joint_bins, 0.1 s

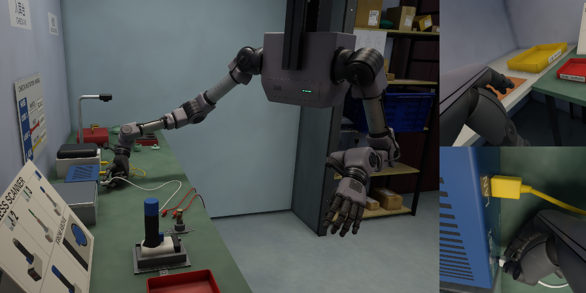R joints 11 45 59 88 -57 117, 518 -562 43, 88 45 -15, -18 3 -98, 4, tips 14 37 124, 21 56 126, 5 56 125, -12 44 56, -28 40 50. L joints -31 11 133 -9 -45 46, 377 309 139, 42 -20 -88, -84 -46 -30, 96, tips 15 12 123, 26 -105 124, 5 -106 125, -16 -106 122, -40 -102 103. Torso joints 509. Base. Camera 1193 627 569, -73 -63 -27, -66 75 3

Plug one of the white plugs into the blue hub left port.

129 127 129 124 129 130 0 128 128 128 128 128 128 128 128 128 128 128 128 128 128 128 128 128 128 128 128 128 255 128 128 128 128 128 128 128 128 128 128 128 128 128 128 128 128 128 128 128
